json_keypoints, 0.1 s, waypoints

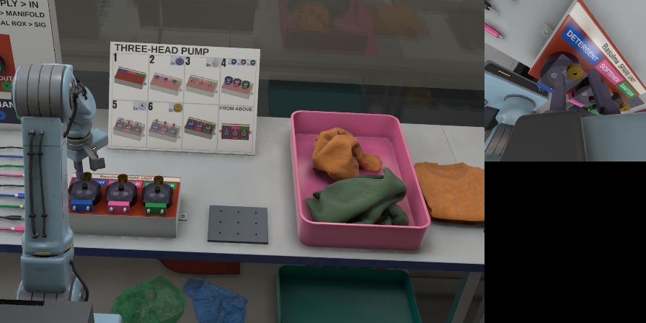R 472 23 131, 0 0 -100, 80 -60 0, 32. Camera -809 -322 1177, 79 -3 -61, 1 -100 5
{"arm": {"points": [472.8, 23.3, 250.8, 451.5, 39.0, 130.8, 493.3, 7.7, 130.7]}}

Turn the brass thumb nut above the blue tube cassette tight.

{"arm": {"points": [470.7, 19.6, 250.8, 445.8, 29.8, 130.9, 494.8, 9.2, 130.7]}}
